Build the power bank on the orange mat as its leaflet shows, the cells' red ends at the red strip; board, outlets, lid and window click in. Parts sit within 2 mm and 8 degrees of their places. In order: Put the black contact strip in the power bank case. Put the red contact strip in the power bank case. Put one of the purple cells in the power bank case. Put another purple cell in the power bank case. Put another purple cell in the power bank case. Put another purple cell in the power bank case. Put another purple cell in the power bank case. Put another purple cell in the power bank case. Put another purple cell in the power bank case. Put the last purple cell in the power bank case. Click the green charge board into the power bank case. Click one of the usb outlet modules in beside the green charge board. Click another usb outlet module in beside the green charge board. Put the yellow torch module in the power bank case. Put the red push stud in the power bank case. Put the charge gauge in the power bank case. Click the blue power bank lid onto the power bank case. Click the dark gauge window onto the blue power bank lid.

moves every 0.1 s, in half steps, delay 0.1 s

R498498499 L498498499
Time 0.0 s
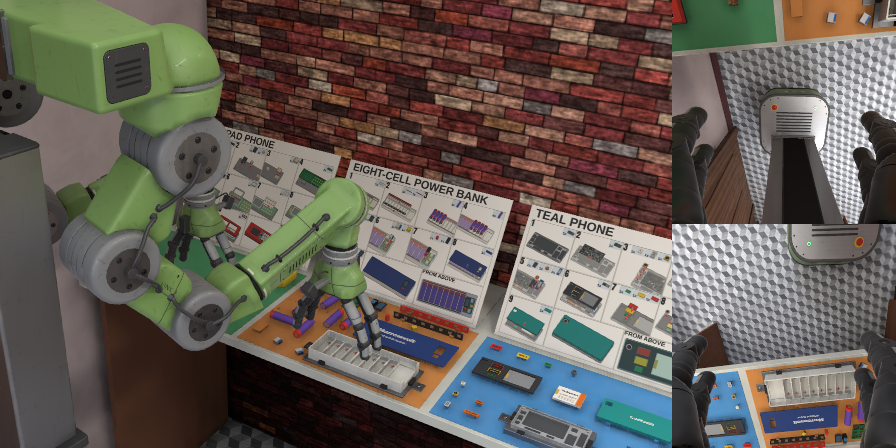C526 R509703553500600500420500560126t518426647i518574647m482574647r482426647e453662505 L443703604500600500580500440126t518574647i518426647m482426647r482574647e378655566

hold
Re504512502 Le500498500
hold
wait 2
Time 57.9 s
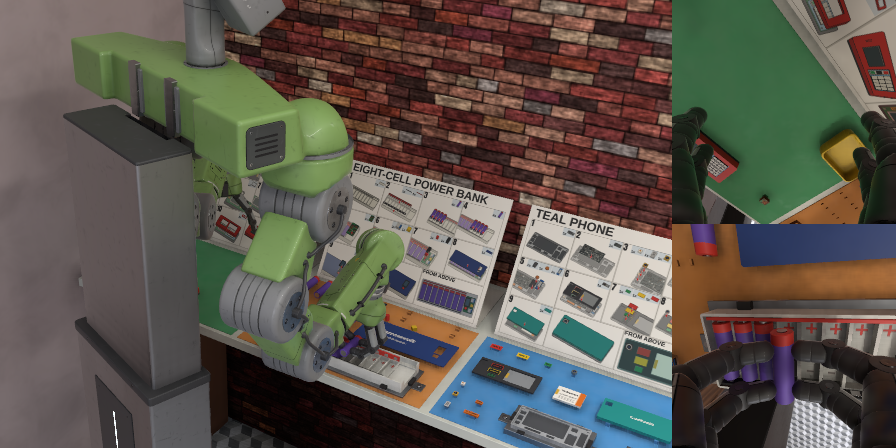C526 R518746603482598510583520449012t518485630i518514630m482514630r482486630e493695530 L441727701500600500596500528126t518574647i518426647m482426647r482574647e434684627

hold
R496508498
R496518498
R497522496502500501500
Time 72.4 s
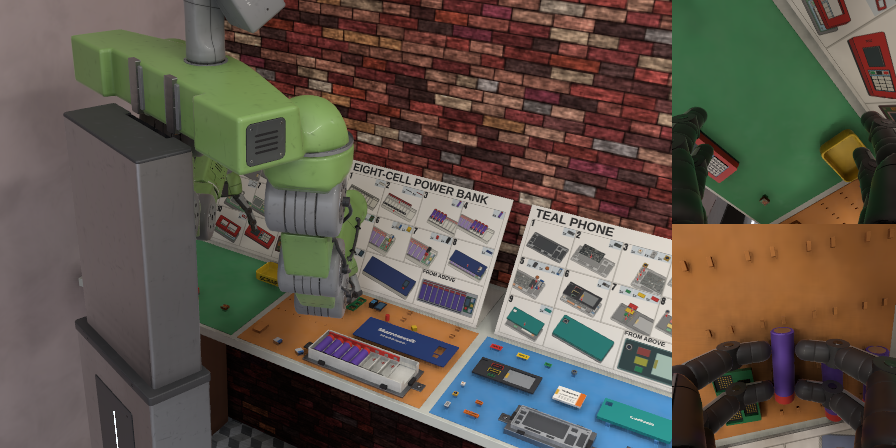C526 R508754660491599506422489562016t518484631i518516631m482516630r482484630e502698580 L441727701500600499596500528126t518574647i518426647m482426647r482574647e434684627

Ri500495500
Rt500500499i500499499m500499499r500501499
Rt500501498i500496497m500496498r500503498
Rt500503497i500494496m500495496r500505497
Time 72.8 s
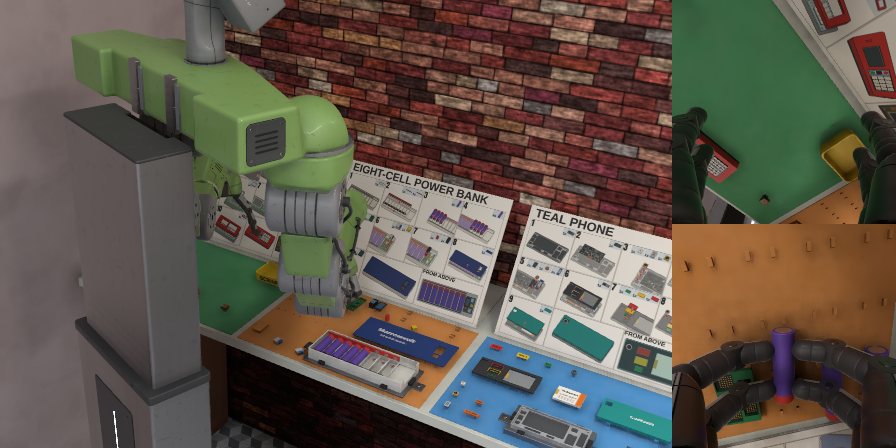C526 R508754660491599506422489562013t518485631i518514631m482514631r482485630e502698580 L441727701500600499596500528126t518574647i518426647m482426647r482574647e434684627

Rt500503498m500495497
hold
Rt500504498i500494497m500494497r500506497
Ri500493497r500507497
Ri500493496m500493496r500508496
R500496496
R504486488
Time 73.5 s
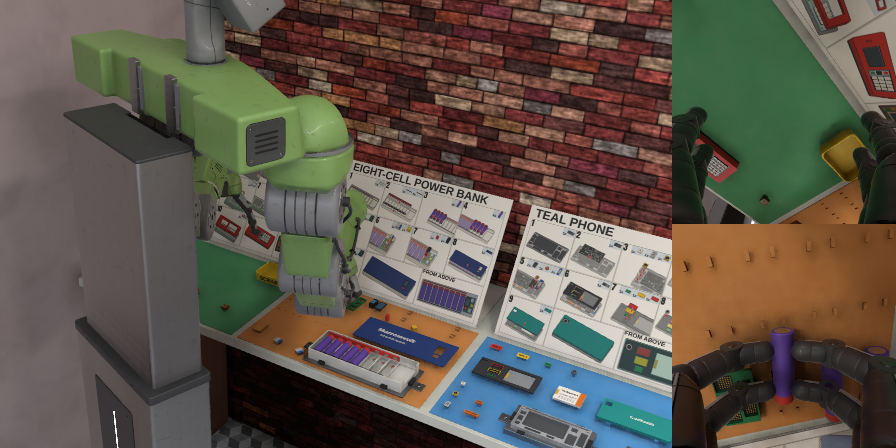C526 R508754660491599506422489562012t518486630i518514630m482514630r482485630e502698580 L441727701500600499596500528126t518574647i518426647m482426647r482574647e434684627

R508474475502498501500
R516462450502496501500
R522458424501494503500
R528466407503494504500
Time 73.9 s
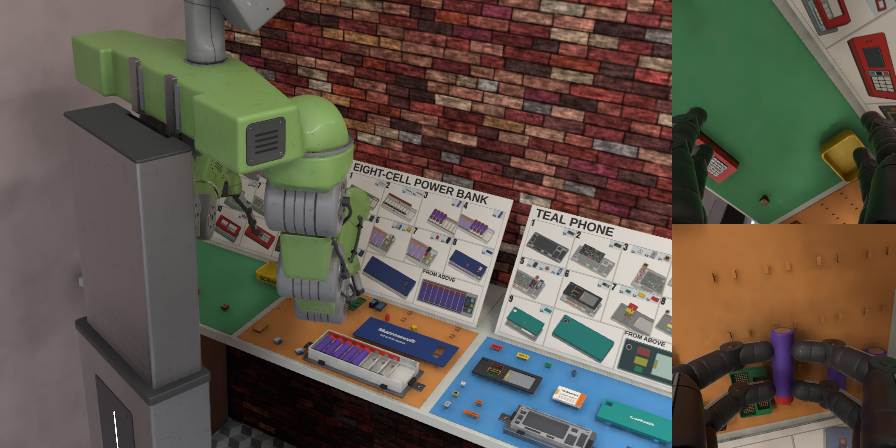C526 R510748653490599507421488560012t518486630i518514630m482514630r482485630e503702572 L441727701500600499596500528126t518574647i518426647m482426647r482574647e434684627

R531476397503494504500
R533488392500494504500
R533496392500494504500
R533502392500492504500
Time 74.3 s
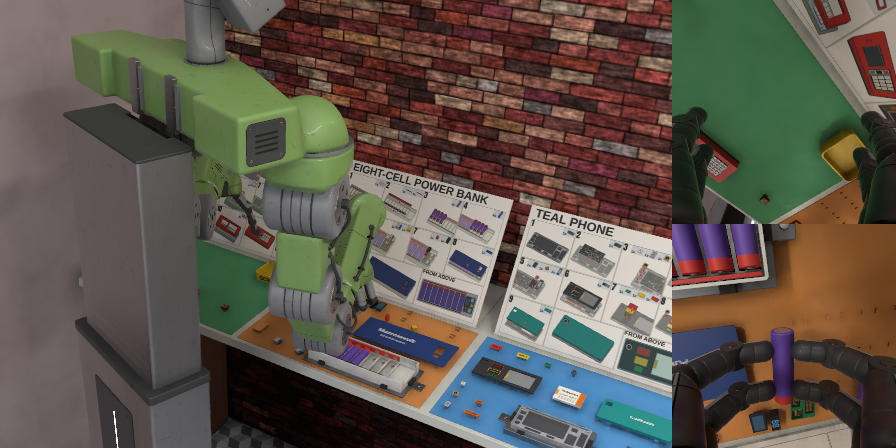C526 R517744632487599509419484556012t518486630i518514630m482514630r482485630e502706555 L441727701500600499596500528126t518574647i518426647m482426647r482574647e434684627

R533502392500492504500
R533504396500494504500
R530506403501494503500
R525508418501494503500
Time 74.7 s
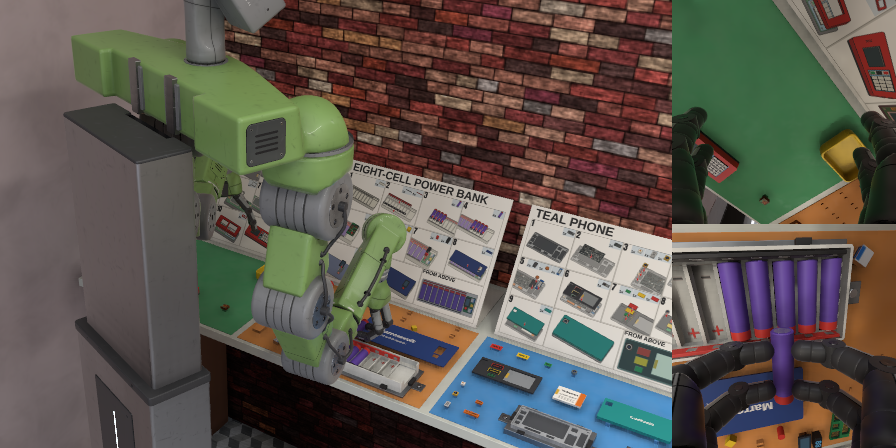C526 R523744613484598510417481553012t518486630i518514630m482514630r482485630e499707542 L441727701500600499596500529126t518574647i518426647m482426647r482574647e434684627

R518510435
R513508455499498502500
R507504472
R503502486498498499500
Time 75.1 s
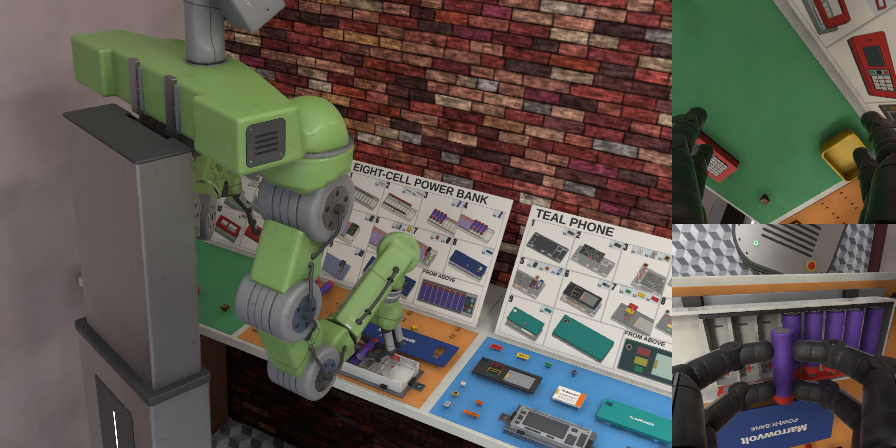C526 R527745600482598510416479550012t518486630i518514630m482514630r482485630e495707534 L441727701500600500596500528126t518574647i518426647m482426647r482574647e434684627

hold
hold
hold
R499510497
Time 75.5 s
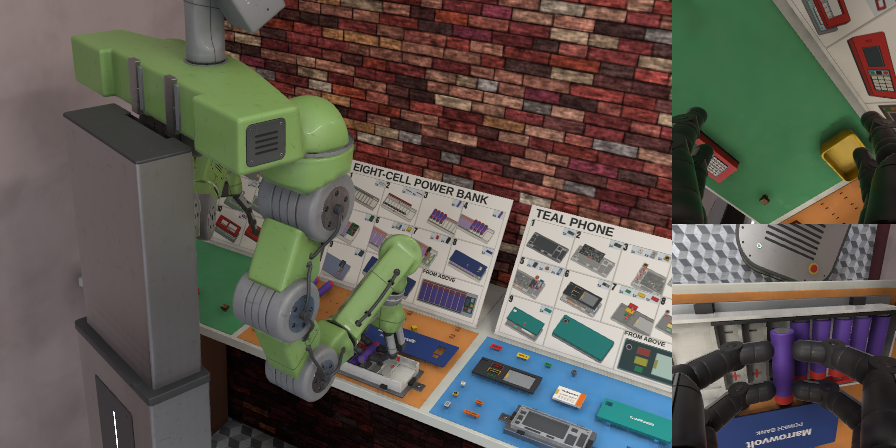C526 R527746598482598509416479550012t518486630i518514630m482514630r482485630e494707533 L441727701500600500596500528126t518574647i518426647m482426647r482574647e434684627

R501518498
R501520498499502502500
R499518497i500495498m500495497r500506496
Rt500501499i500498499m500498499r500502499
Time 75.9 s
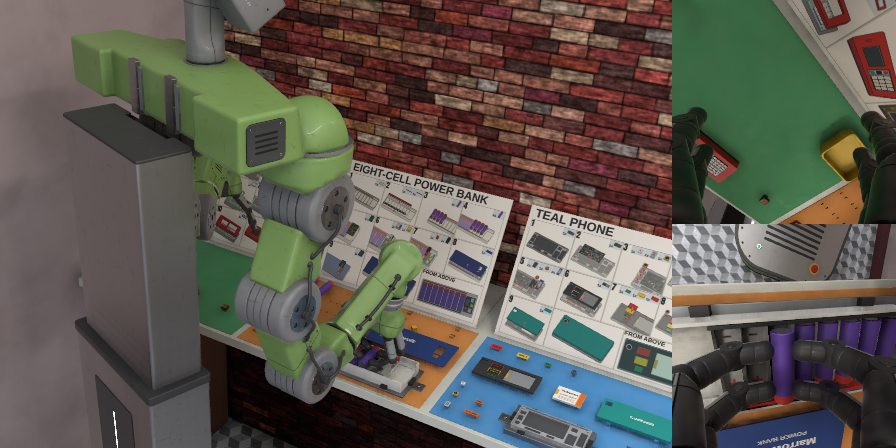C526 R527750598481598509416479550012t518486630i518514630m482514630r482485630e494708533 L441727701500600500596500528126t518574647i518426647m482426647r482574647e434684627

R499502497t500499500i500501500m500501500r500499500
Rt500498500
Rt500497500i500503500m500503500r500497500
Rt500498500m500502500r500498500
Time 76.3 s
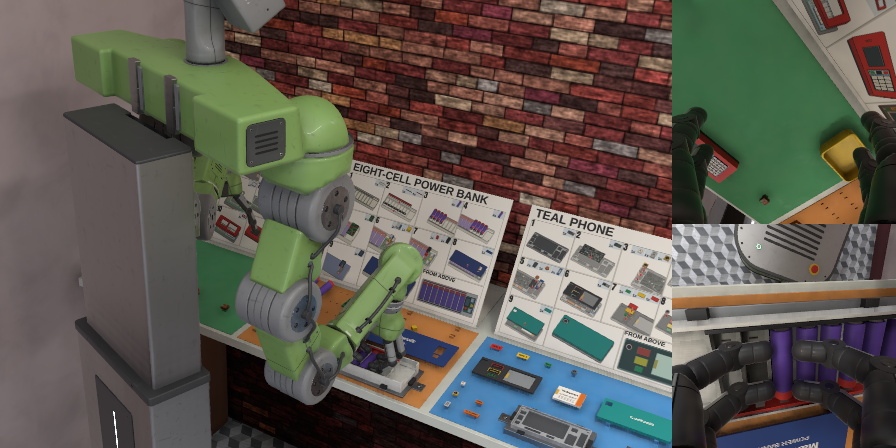C526 R527750598481598509416479551015t518484630i518515630m482515630r482484630e494708533 L441727701500600500596500528126t518574647i518426647m482426647r482574647e434684627

Rr500499500
hold
Rm500501500
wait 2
R500482500
R497464510t500499500i500501500m500502500r500499500
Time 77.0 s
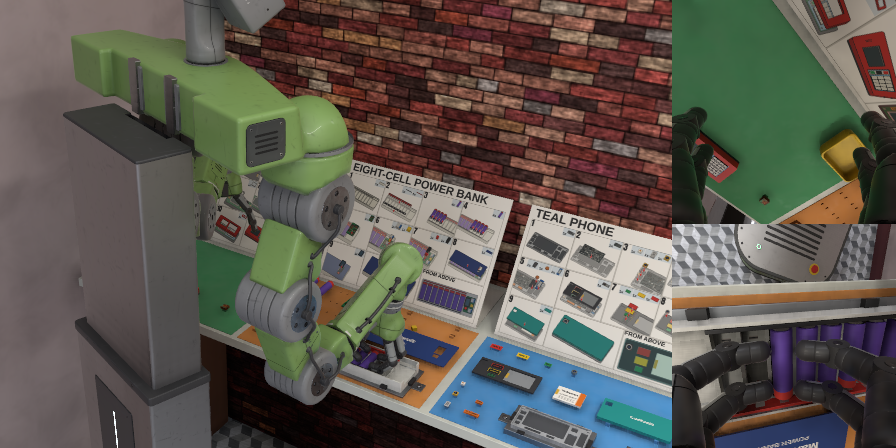C526 R527750598481598509416479551018t518483630i518516630m482516630r482483630e494708533 L441727701500600500596500528126t518574647i518426647m482426647r482574647e434684627

R487460540i500502500e518482527 Le500502500
R475468573m500502500
R468478596502500501500m500501501r500499500
R466484606
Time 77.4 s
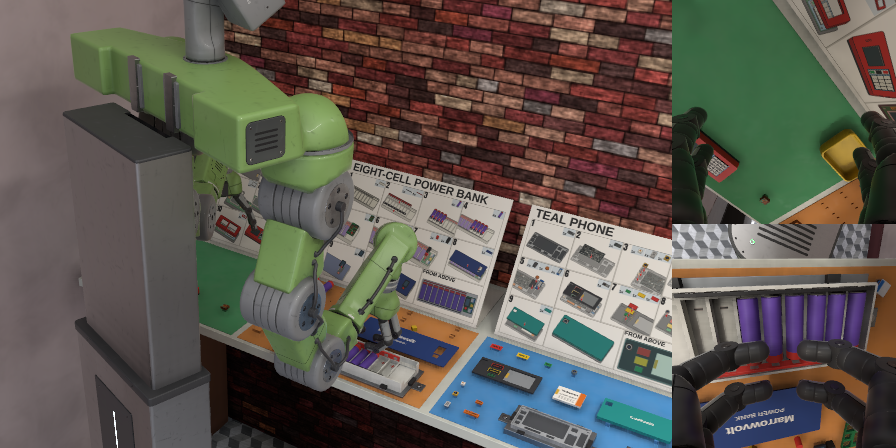C526 R524743608481598509416479551020t518482630i518518630m482518630r482482630e498706538 L441727701500600500596500528126t518574647i518426647m482426647r482574647e434684627

R464490609504500502500
R464494609
R465496608
R463496607504502502500
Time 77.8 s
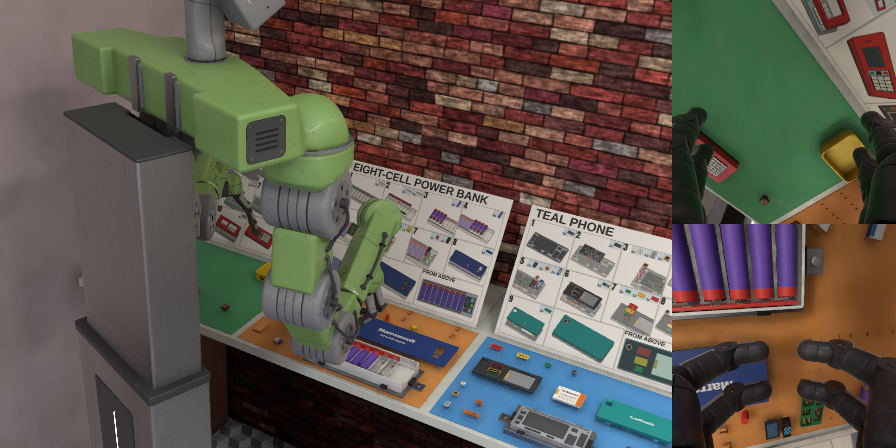C526 R516742634480598509416478550021t518482630i518518630m482518631r482482630e504704559 L441727701500600500596500528126t518574647i518426647m482426647r482574647e434685627

R462500608
R465504608
R467510604505500503500
R468516596
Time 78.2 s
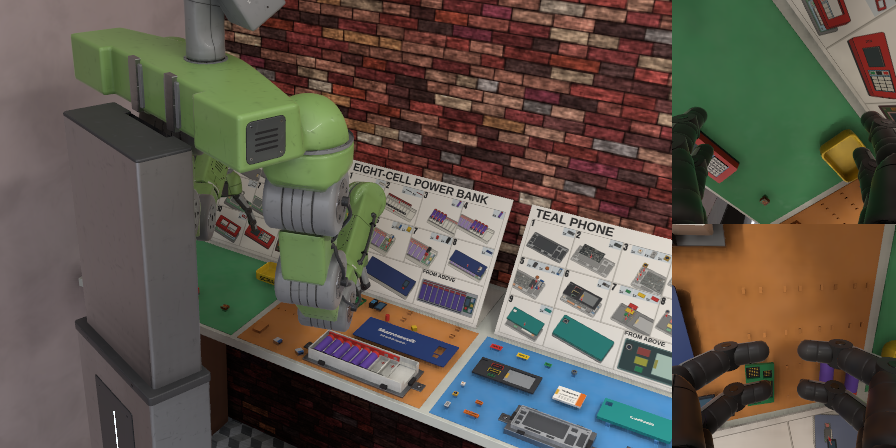C526 R509742654480597510417478551021t518482630i518518630m482518631r482482630e505700573 L441727701500600500596500528126t518574647i518426647m482426647r482574647e434685627

R475518579
R481518562
R486514542
R492508525
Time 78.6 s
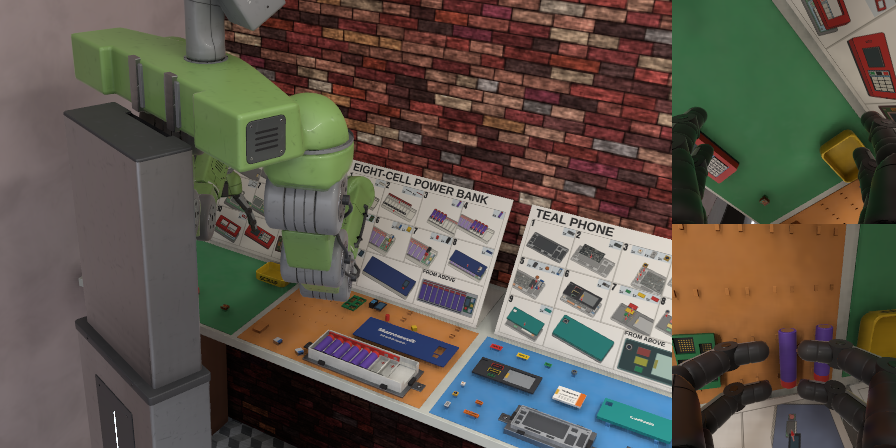C526 R504747671479597511417476550021t518482630i518518630m482518631r482482630e504692588 L441727701500600500596500528126t518574647i518426647m482426647r482574647e434685627

hold
R499500502
R499500497
hold
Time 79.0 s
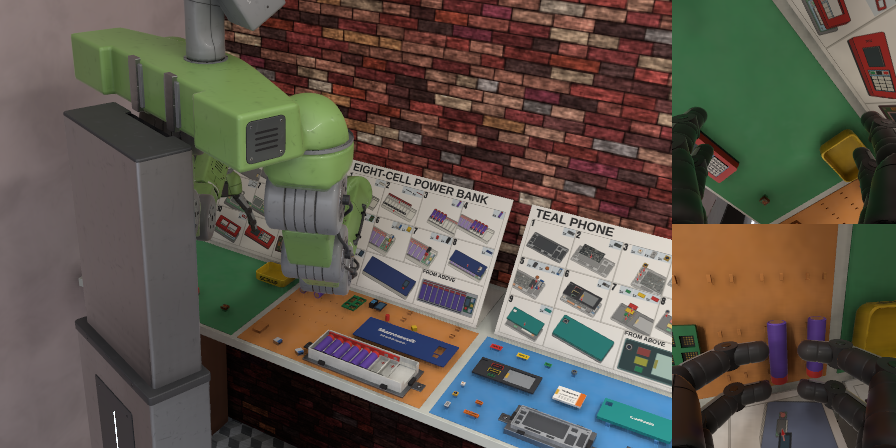C526 R504747672479597512417476550021t518482630i518518630m482518631r482482630e504691589 L441727701500600500596500528126t518574647i518426647m482426647r482574647e434685627

R499502497
R501514498503500499500
R501528498
R500532496
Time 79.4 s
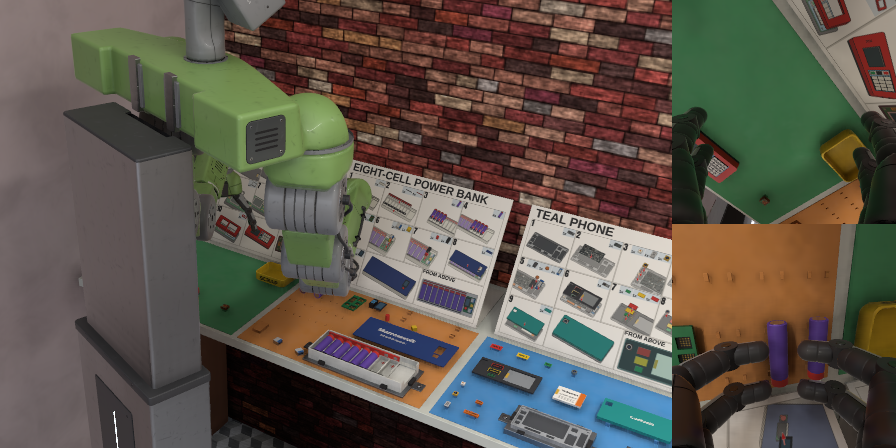C526 R504750672479597512417476550021t518482630i518518630m482518631r482482630e504692588 L441727701500600499596500528126t518574647i518426647m482426647r482574647e434685627

R499524497
R499514497
hold
hold
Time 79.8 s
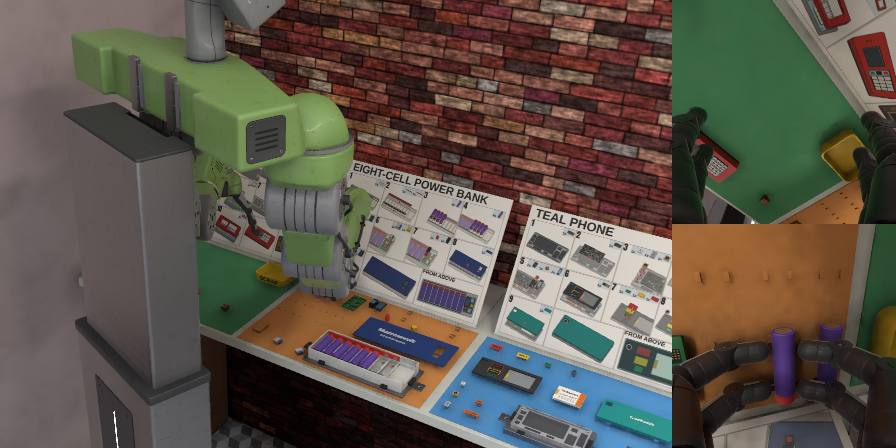C526 R503754672479597512417476550021t518482630i518518630m482518631r482482630e504692588 L441727701500600500596500528126t518574647i518426647m482426647r482574647e434685627

Rt500503500i500498500m500497500r500502500
Rt500505500i500496500m500495500r500505500
Ri500496500m500495500
Rt500504500i500496500m500495500r500505500
Rt500499500i500500501m500499499r500501500
Rt500500499i500497499m500496498r500503499
Rt500502498i500494497m500493496r500506497
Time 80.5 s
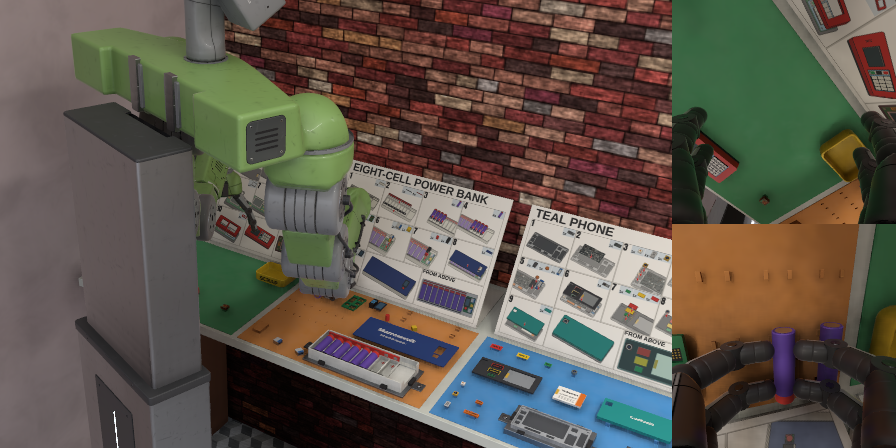C526 R504754672479597513417476550014t518485631i518515631m482515631r482485631e504692588 L441727701500600500596500528126t518574647i518426647m482426647r482574647e434685627

Rt500505497i500492495m500491495r500508495
Ri500493496
Rt500504498i500494497
Rm500493496
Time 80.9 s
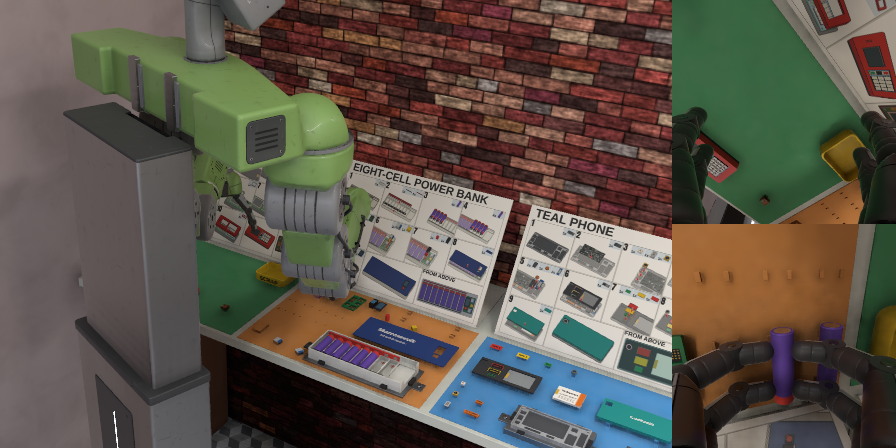C526 R504754672479597513417476550012t518485630i518514630m482514630r482485630e504692588 L441727701500600499596500528126t518574647i518426647m482426647r482574647e434685627

hold
hold
R503486486
R511474470
R519464443
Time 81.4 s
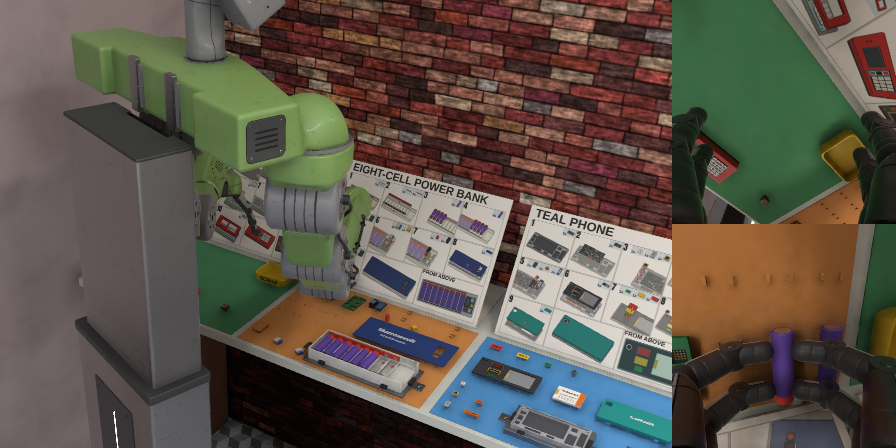C526 R504751670479597513417476550012t518485630i518514630m482514630r482486630e504694585 L441727701500600499596500528126t518574647i518426647m482426647r482574647e434685627

R530460417
R537466398498500499500
R540476392
R539488390
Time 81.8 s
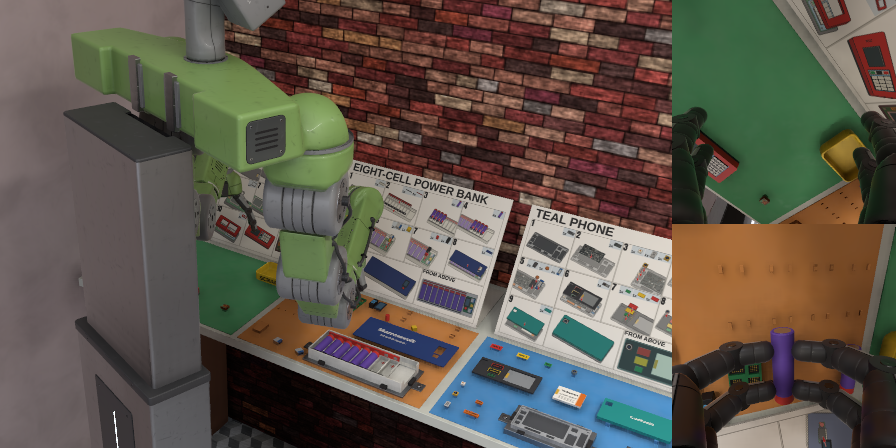C526 R511745651480597513417476550012t518486630i518514630m482514630r482486630e504702570 L441727701500600499596500528126t518574647i518426647m482426647r482574647e434685627

R540494388496498498500
R540498386
R542500387
R542502387496500498500
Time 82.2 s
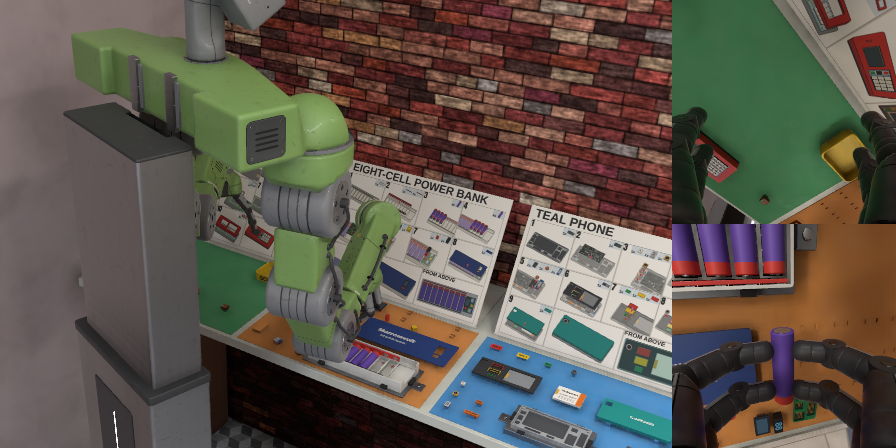C526 R520744628480597513416477550012t518486630i518514630m482514630r482486630e503706553 L441727701500600499596500528126t518574647i518426647m482426647r482574647e434685627

R540504388
R538506392
R537508398
R533508411
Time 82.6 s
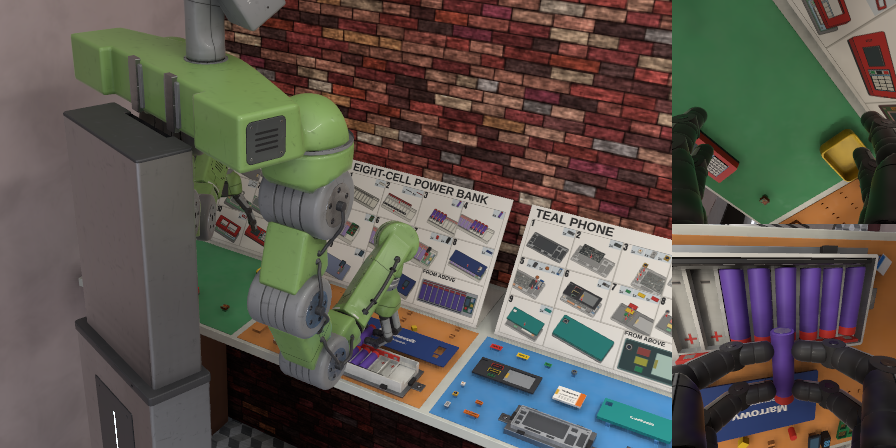C526 R528745607481597512416477550012t518486630i518514630m482514630r482486630e498707538 L441727701500600499596500528126t518574647i518426647m482426647r482574647e434685627

R525508430496500498500
R516506450
R509504469
R503502484
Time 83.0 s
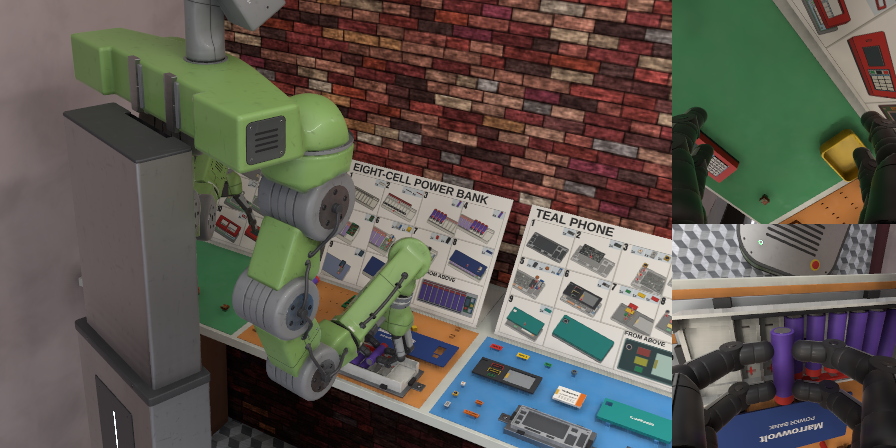C526 R531746596481598511416478550012t518486630i518514630m482514630r482486630e495707534 L441727701500600499596500528126t518574647i518426647m482426647r482574647e434685627

hold
hold
R501498498
hold
hold
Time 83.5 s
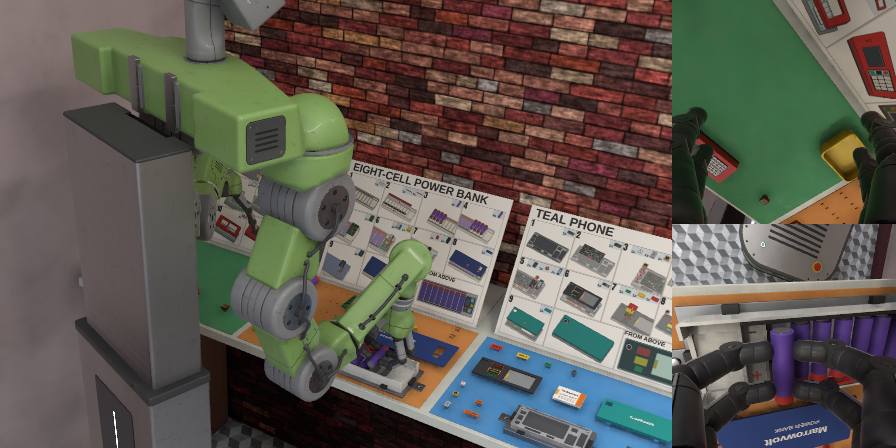C526 R532746595482598511416479550012t518486630i518514630m482514630r482486630e494707533 L441727701500600500596500528126t518574647i518426647m482426647r482574647e434685627

R499510497501500498500
R500518500
R500520500
R499516497t500503499i500495497m500495498r500506497
